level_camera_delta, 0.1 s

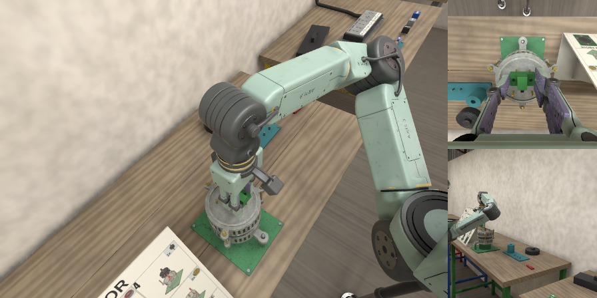R -11 480 236, 0 100 0, -63 0 -78, 43. Base. Camera 700, -8 79 60, 100 10 0

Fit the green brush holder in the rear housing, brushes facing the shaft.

R500502499500500500494 B500500500
